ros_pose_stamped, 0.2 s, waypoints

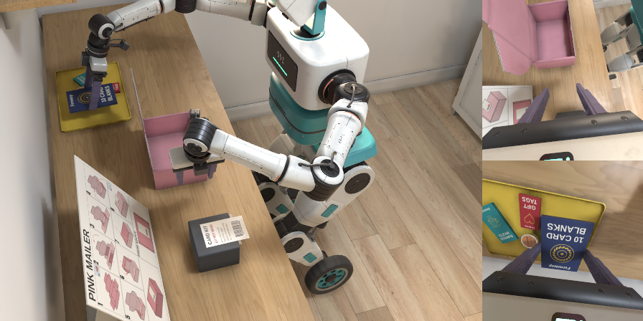R 691 -302 71, 31 -1 -95, 5 100 0, 108. L 499 238 148, -3 -38 -93, -100 8 0, 70. Base. Camera 748 1175 1199, -26 -65 -72, -93 37 1
right_pose: {position: {x: 0.6911, y: -0.3024, z: 0.0706}, orientation: {x: 0.023, y: 0.988, z: -0.003, w: 0.156}}
right_gripper: {position: 0.1076}
left_pose: {position: {x: 0.4988, y: 0.2384, z: 0.1476}, orientation: {x: 0.665, y: -0.722, z: 0.130, w: 0.143}}
left_gripper: {position: 0.0701}
base: {forward: 0.0000, left: 0.0000, turn_left: 0.000}

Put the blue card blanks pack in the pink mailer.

right_pose: {position: {x: 0.6755, y: -0.2971, z: 0.1187}, orientation: {x: 0.089, y: 0.986, z: -0.006, w: 0.143}}
right_gripper: {position: 0.0979}
left_pose: {position: {x: 0.4987, y: 0.2382, z: 0.1473}, orientation: {x: 0.665, y: -0.722, z: 0.130, w: 0.143}}
base: {forward: 0.0000, left: -0.0001, turn_left: 0.000}
